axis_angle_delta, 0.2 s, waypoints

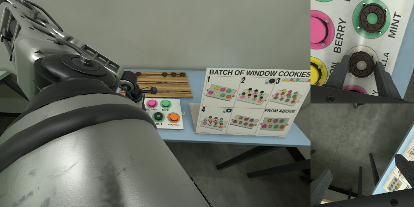R 305 -152 400, 0 0 -100, 0 100 0, 110. L 204 365 38, 15 -11 -98, -58 -82 0, 43. Base. Head 57 50. Camera 82 65 499, 35 54 -77, 84 -54 0

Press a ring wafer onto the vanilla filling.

right position: 0.0 -0.1 0.0
left position: 0.0 0.0 -0.8; rotation: 0.49 -0.87 -0.07 0.1; gripper: 3.8
base: 0.0 0.0 0.0
head: -0.1 0.0
